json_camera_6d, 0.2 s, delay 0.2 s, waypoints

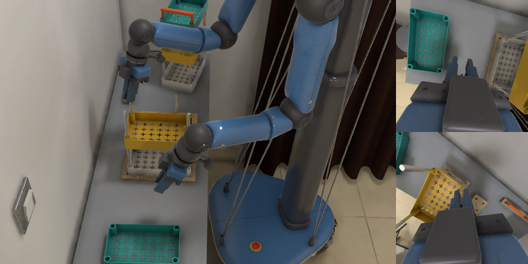R -218 -112 1555, -24 81 53, -69 -53 50, 9. L -109 153 1429, -49 62 61, 1 -70 72, 22. Base. Camera 1264, 3 -72 -70
{"right": {"position": [-0.218, -0.112, 1.555], "rotation": [-0.686, 0.246, -0.684, -0.687, -0.526, 0.500], "gripper": 0.009}, "left": {"position": [-0.109, 0.153, 1.429], "rotation": [-0.873, -0.355, -0.335, 0.010, -0.699, 0.715], "gripper": 0.022}, "base": [0.000, 0.000, 0.000]}

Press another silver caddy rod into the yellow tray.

{"right": {"position": [-0.217, -0.103, 1.565], "rotation": [-0.684, 0.240, -0.689, -0.689, -0.523, 0.502], "gripper": 0.000}, "left": {"position": [-0.110, 0.153, 1.429], "rotation": [-0.879, -0.345, -0.328, 0.008, -0.699, 0.715], "gripper": 0.022}, "base": [0.000, 0.000, 0.000]}
